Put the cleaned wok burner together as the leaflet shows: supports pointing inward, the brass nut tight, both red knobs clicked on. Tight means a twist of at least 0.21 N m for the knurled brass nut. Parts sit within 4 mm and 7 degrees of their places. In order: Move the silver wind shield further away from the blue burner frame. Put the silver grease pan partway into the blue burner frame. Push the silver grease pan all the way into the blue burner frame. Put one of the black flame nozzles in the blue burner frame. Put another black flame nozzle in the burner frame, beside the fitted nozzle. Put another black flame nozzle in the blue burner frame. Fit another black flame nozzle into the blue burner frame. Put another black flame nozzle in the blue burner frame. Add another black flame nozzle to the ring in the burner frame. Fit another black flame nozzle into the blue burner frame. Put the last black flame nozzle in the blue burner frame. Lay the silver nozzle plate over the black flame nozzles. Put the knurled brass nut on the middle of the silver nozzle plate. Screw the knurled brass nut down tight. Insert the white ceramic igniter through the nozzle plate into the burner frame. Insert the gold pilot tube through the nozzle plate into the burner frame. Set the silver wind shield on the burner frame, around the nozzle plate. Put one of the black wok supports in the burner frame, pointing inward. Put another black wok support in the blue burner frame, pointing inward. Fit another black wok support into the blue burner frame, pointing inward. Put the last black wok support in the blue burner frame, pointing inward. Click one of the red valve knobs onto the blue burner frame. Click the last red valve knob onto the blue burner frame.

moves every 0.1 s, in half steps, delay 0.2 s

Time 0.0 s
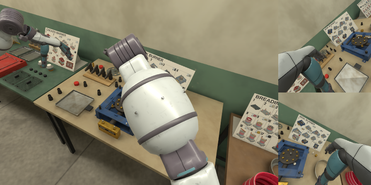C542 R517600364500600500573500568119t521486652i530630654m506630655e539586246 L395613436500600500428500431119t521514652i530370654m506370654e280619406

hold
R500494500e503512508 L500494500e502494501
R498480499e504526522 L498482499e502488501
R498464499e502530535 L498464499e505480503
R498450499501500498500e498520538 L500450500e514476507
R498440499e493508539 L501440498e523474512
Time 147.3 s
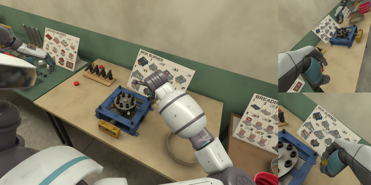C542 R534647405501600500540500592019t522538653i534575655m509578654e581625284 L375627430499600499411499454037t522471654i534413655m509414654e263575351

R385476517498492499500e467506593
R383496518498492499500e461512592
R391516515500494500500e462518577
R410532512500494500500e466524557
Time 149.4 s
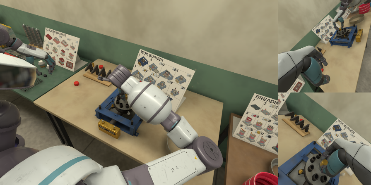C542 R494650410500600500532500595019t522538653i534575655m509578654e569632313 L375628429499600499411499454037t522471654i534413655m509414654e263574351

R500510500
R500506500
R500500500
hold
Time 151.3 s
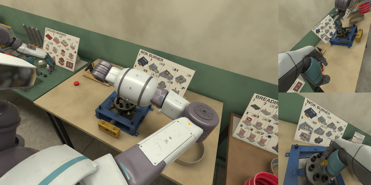C542 R493651410500600501591500541018t521538653i534575655m508578654e563603335 L375627429499600499411499454037t522471654i534413655m509414654e263574351

R501500498498536499500
hold
hold
hold
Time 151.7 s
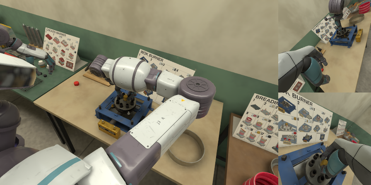C542 R493651410501600501600499502018t522538653i534575655m508577654e557584343 L375628430499600499411499454037t522471654i534413655m509414654e263575351

Rt501511498i499493498m500496499e497486501
Rt500504499i500497499m500499499e498474499
Rt499500500i500501500m500501500
R500500500t500499500
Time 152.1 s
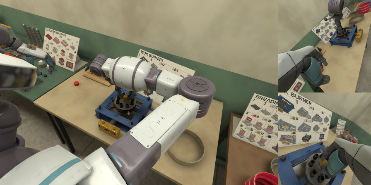C542 R494651410500600501600500502018t522537653i534575655m508577654e556583344 L375628429499600499411499454037t522471654i534413655m509414654e263575351

Ri499501500m500501500
R500500500t500499500m500501500
Rt500498500i500502500m500503500
R500500500500494500500t499494499i500508499m500507500e502488496
R500500500500462500500t499491500i500514499m500510501e516468479
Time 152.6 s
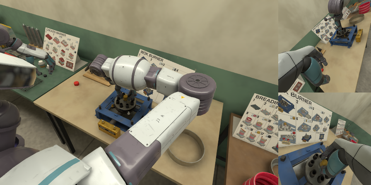C542 R494651410500600501600500502023t522535653i534577655m508578654e556581344 L375628429499600499411499454037t522471654i534413655m509414654e263574351

R500498500500426500500
R499498497500402500500t500497500i500505500e555468429
R502496496502394501500m501501500e568492409
R501496498501388503500
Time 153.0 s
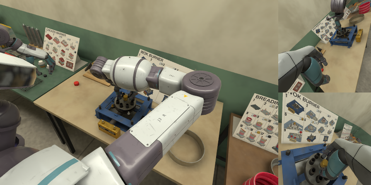C542 R493651410500600500597500526041t521527653i534590654m508588655e559576340 L375628430500600499411499454037t522471654i534413655m509414654e263574351

R501498498501384503500i500499500
R501500498501386503500e565510387
R501498498503394504500
R500496500503404504500e541500417
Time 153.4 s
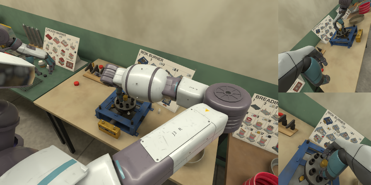C542 R493651410501600499552501585042t522527653i534590654m509589655e572576321 L375627429500600499411499454037t522471654i534413655m509414654e263574350

R502494501503416504500
R502498501503426504500
R500500500500432504500e511500474
R502498501501434503500
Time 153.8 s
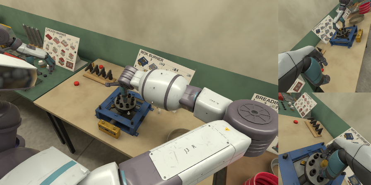C542 R494650410502600499487501599042t522527653i534589654m509589655e579575306 L375627429500600499411499454037t522471654i534413655m509414654e263575350

R501496503501434503500
R501502503501434503500
R500498504501434503500e499560515
R501500503499428502500e495600527
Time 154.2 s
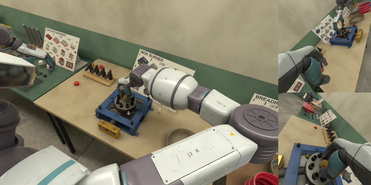C542 R494651410501600500443501582042t522527653i534589654m509589655e581576303 L375628429499600499411499454037t522471654i534413655m509414654e263574351

R502500501499420502500e487606538
R500502500499424502500
R499496502499452502500
R497500501498480499500
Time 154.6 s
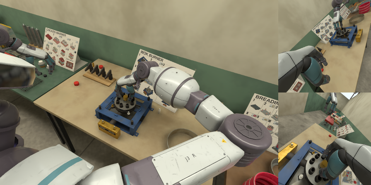C542 R494651410500600501411500545042t522527653i534589654m509589655e580592307 L375628429499600499411499454037t522471654i534413655m509414654e263574351

hold
hold
R497498501
R486498506
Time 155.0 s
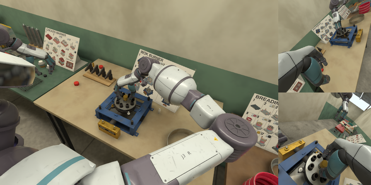C542 R494650410500600501403500525042t522527653i534589654m509589655e578595311 L375628429499600499411499454037t522471654i534413655m509414654e263574351

R471498508497500501500
R470500500
R477500488
R477500484t501507500
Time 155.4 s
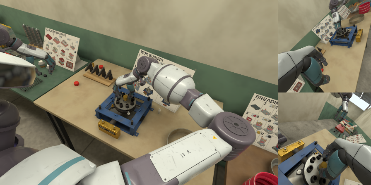C542 R491650411500600500403500525044t521525653i534589654m509589655e577595314 L375627429499600499411499454037t522471654i534413655m509414654e263574351

R471500487t502510500e501492503
R468500501t501512499
R467500512t499513499
R474498527t497512498
